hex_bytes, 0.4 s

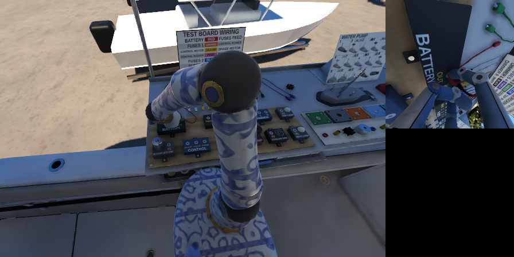R -80 586 459, 19 85 50, 32 -53 78, 21, tips 0 28 101, 13 0 142, -10 11 144. Base. Head -8 55. Camera 649, 0 82 58, 100 0 0

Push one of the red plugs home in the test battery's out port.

800800800800800800C2280080181C8008288207FC7D9814800800800800800
